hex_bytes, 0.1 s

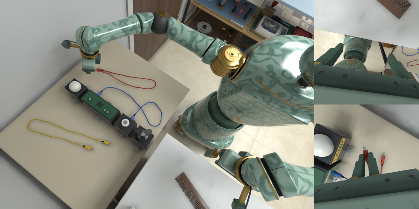R -241 695 438, -26 96 -1, -10 -1 99, 10. L 270 533 18, 6 99 12, -81 -2 58, 110. Base. Camera 775, 10 92 37, 99 -11 0

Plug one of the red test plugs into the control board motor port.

7A17927C382A80675BFF3800800800800800800000800800800
